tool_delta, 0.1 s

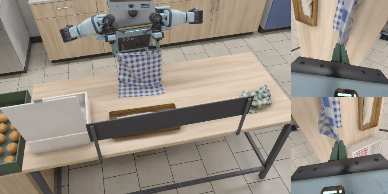R -246 1086 1488, 8 93 -35, 17 -36 -92, 2. L 49 1114 1545, 7 93 -35, -18 36 92, 2. Base. Camera 1386, -2 71 70, 100 3 0

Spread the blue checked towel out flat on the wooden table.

R500469516508500500498 L500530515492500500498 B500500500
